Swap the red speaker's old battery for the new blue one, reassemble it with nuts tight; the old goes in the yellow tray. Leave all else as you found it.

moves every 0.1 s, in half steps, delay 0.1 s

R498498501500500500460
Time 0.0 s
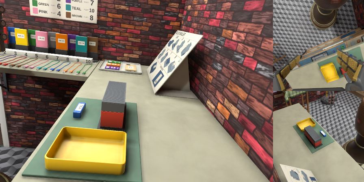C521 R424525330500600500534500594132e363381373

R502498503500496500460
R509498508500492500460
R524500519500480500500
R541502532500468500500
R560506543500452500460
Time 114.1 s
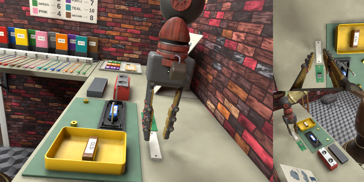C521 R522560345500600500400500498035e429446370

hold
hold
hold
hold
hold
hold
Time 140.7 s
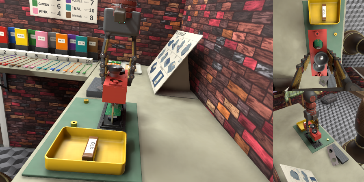C521 R493541377500600500400500497057e408409388

R499500498500502500500
R497504500
R497518500
R497528500
R497538500
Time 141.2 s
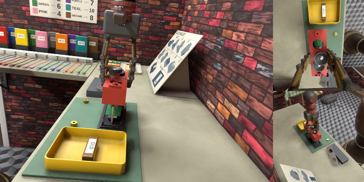C521 R493543377500600500400500498057e409410388

R497538500
R494536499
R496530498
R497524500
R497520500
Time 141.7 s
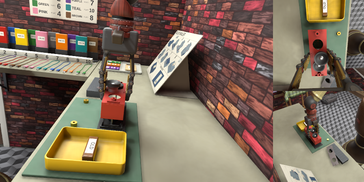C521 R493553378500600500400500498057e413415387

R497516500
R499514498
R499510498
R497504500
hold
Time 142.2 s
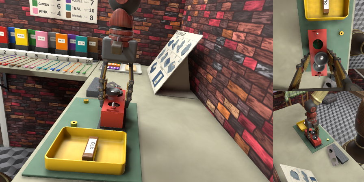C521 R493558378500600500400500498057e415418387

hold
R497502500500500500513
hold
hold
hold
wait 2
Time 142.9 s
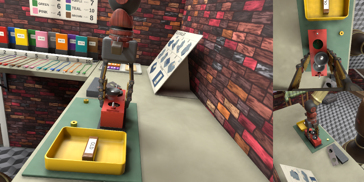C521 R493559378500600500400500498059e416419387

hold
hold
R496490498
R496480498
R496460498
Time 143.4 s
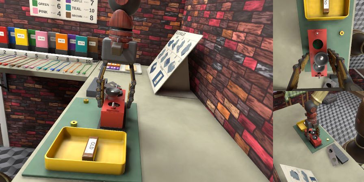C521 R493559378500600500400500498070e415419387

R496442498
R495438494
R487456490
R487478490
R491492494
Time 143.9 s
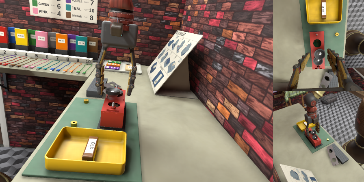C521 R492548377500600499400500498070e410412387

hold
hold
R495498496500500500462
R492498496
R492498496
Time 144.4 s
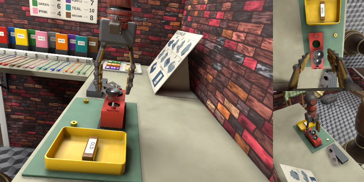C521 R491547376500600500400500498070e410411387

hold
hold
hold
hold
hold
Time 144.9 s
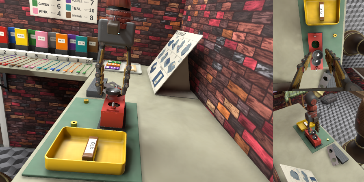C521 R490547376500600500400500498050e410411387

hold
hold
hold
R499488496
R502480489
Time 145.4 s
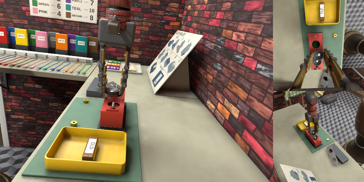C521 R490547375500600500400500498040e410411387

R507480470
R511488452
R510498450
R506502465
R500502483
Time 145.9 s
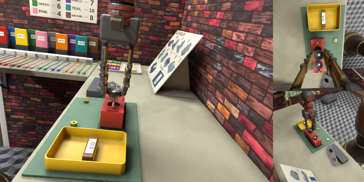C521 R493545368500600500400500498040e410412383

hold
hold
hold
R499500498
R499504498
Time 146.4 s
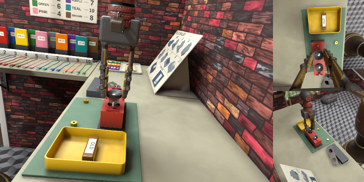C521 R493546366500600499400500498040e411412382

R499512498
R497518500
R497520500502500499500
R497516500
R496508498
